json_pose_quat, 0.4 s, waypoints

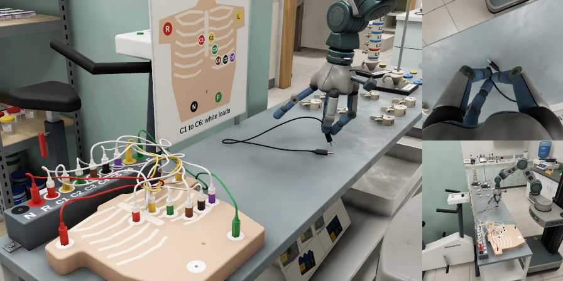R 459 -314 72, 8 4 -100, 89 45 9, 118, tips 0 -19 159, 10 0 153, 0 119 142, -10 0 154. Base. Camera 35 651 459, 58 -72 -39, -78 -63 0
{"arm": {"position": [0.459, -0.314, 0.072], "rotation": [0.021, 0.522, 0.852, 0.037], "gripper": 0.118, "thumb": [0.000, -0.019, 0.159], "index": [0.010, 0.000, 0.153], "middle": [0.000, 0.119, 0.142], "ring": [-0.010, 0.000, 0.154]}, "base": [0.000, 0.000, 0.000]}

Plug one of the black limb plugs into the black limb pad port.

{"arm": {"gripper": 0.115, "thumb": [0.000, -0.015, 0.158], "index": [0.000, 0.000, 0.148], "ring": [0.000, 0.000, 0.148]}}
